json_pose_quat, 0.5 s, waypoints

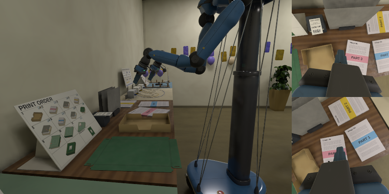R 515 -322 280, 45 -24 -86, -47 -88 0, 0. L 634 -96 281, 45 -23 -86, -47 -88 0, 0. Base. Camera 593 1082 395, -3 -98 -19, -100 3 -4
{"right": {"position": [0.515, -0.322, 0.280], "rotation": [0.063, 0.937, -0.232, 0.253], "gripper": 0.000}, "left": {"position": [0.634, -0.096, 0.281], "rotation": [0.062, 0.936, -0.232, 0.256], "gripper": 0.000}, "base": [0.000, 0.000, 0.000]}

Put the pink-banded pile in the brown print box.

{"right": {"position": [0.515, -0.321, 0.280], "rotation": [0.063, 0.937, -0.231, 0.253]}, "left": {"position": [0.635, -0.095, 0.280], "rotation": [0.063, 0.937, -0.232, 0.255]}, "base": [-0.040, -0.033, 0.005]}
